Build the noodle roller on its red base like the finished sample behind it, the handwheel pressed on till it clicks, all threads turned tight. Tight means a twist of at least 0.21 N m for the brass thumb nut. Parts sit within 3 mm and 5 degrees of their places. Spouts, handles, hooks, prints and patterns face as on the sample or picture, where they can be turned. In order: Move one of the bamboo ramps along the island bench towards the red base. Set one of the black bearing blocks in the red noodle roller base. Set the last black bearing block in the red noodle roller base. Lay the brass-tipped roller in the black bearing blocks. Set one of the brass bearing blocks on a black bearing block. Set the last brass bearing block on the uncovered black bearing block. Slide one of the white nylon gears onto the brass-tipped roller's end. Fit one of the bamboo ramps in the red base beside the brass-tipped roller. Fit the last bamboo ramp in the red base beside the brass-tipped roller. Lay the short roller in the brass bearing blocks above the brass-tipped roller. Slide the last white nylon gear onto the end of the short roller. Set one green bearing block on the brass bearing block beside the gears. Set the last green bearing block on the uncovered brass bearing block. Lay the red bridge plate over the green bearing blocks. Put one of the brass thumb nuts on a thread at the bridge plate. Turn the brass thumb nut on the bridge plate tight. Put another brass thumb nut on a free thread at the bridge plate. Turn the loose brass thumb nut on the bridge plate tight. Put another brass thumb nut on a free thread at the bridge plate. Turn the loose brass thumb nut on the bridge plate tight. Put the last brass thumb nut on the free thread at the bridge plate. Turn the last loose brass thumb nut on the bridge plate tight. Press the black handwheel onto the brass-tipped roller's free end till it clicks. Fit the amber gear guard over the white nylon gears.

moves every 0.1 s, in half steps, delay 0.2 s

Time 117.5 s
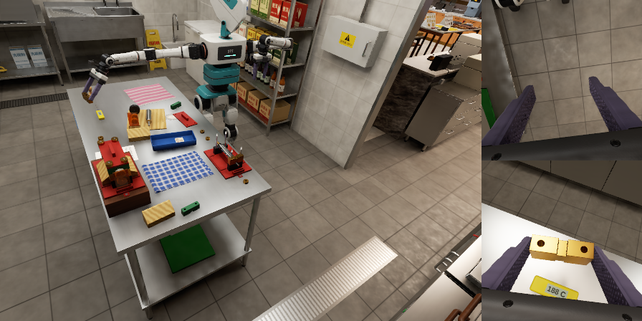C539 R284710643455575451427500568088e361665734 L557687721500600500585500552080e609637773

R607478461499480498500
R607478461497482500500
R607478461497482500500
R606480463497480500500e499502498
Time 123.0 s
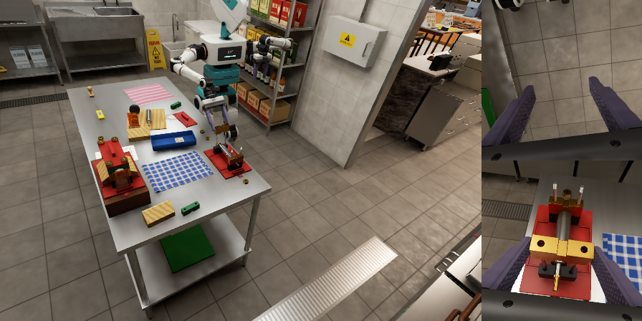C539 R494705571539572442415504448088e419657667 L557687721500600500585500552080e609638773

R498506501
R500508503
R500508503
R498508501
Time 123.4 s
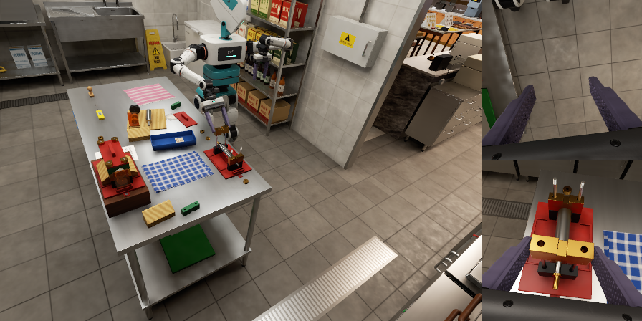C539 R494708571538572442415504448088e418658668 L557687721500600500585500552080e609638773

R498506501
R500506503
R500506503
hold
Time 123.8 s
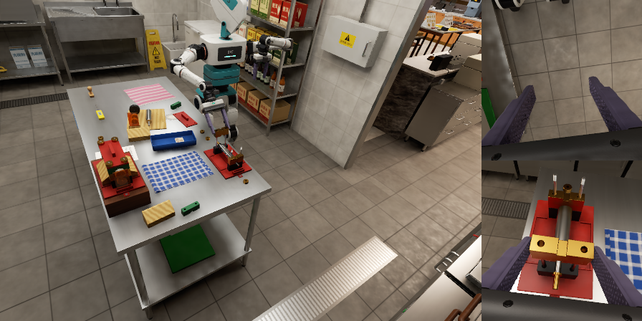C539 R494711571539572442415504448088e419659667 L557687721500600500585500552080e609638773

hold
hold
R500508503502500506500
R503522503502500511500
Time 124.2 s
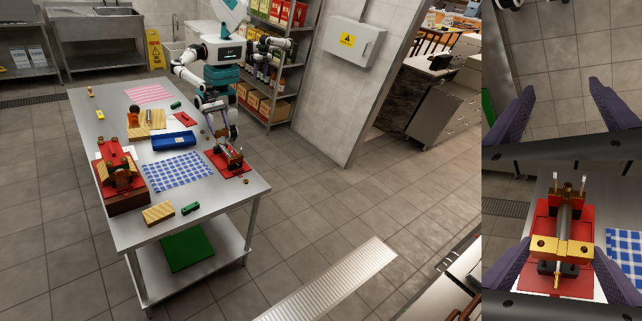C539 R494712571538572442415504448088e419659667 L557687720500600500585500552080e609638773

R503544503
R500558503500500503500
R500558503
R500548503
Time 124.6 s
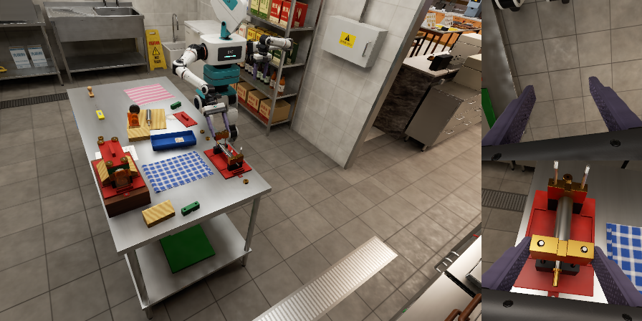C539 R494720571534575443414500448088e423662667 L557687721500600500585500552080e609638773

R500532503
R500518503
R498506501
hold
